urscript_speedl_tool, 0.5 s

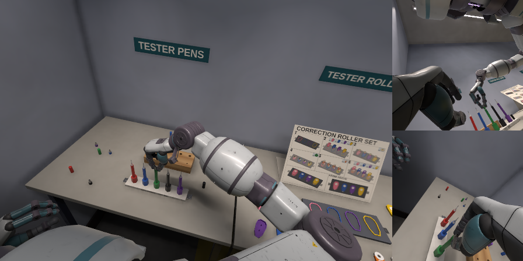R -117 608 543, -7 100 4, -89 -8 45, 0, tips 22 44 153, 24 69 156, 9 56 79. L -418 632 323, 74 26 62, -20 97 -17, 30, tips 22 -33 154, 30 -83 155, 6 -84 154. Base. Camera 1598, 5 60 80, 100 -8 0

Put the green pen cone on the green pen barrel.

speedl(in_tool([0.000, -0.004, 0.001, 0.01, -0.13, 1.43]), a=5) # right
rq_move(255) # right
set_thumb([0.000, 0.000, 0.000]) # right
set_index([0.000, 0.000, 0.000]) # right
set_middle([0.000, 0.000, 0.000]) # right
speedl(in_tool([0.000, 0.000, 0.000, 0.00, 0.00, 0.00]), a=5) # left
rq_move(191) # left
set_thumb([0.000, 0.000, 0.000]) # left
set_index([0.000, 0.000, 0.000]) # left
set_middle([0.000, 0.000, 0.000]) # left
set_base([0.000, 0.000, 0.000])
